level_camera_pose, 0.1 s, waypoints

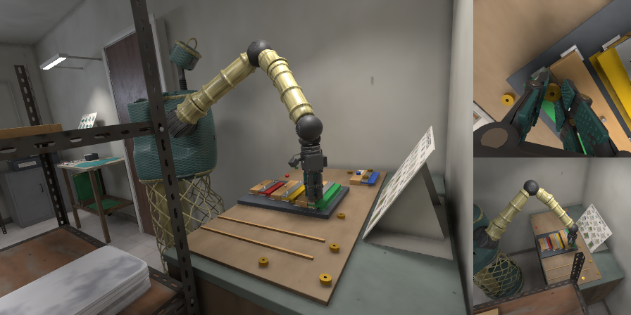R 237 321 824, 1 100 1, -2 0 100, 21. Camera 404, -2 19 98, 99 12 0
R559580456501600501498500600021

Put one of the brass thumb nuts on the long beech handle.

R559580456500600500544500590000
